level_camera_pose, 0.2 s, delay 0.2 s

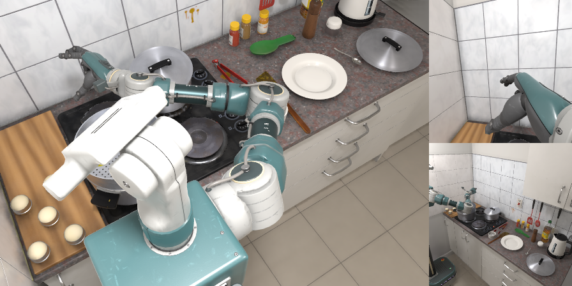R -390 753 746, -84 54 6, -28 -53 80, 96, tips 15 -12 123, 24 106 124, 6 106 125, -10 40 66, -21 39 60. Base. Camera 1084, 0 82 57, 100 1 0
R402688436416554506472447580096t500500500i500500500m500500500r500500500l500500500 B500500500

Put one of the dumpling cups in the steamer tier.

R379705420436577494460474588096i501500500r500500501
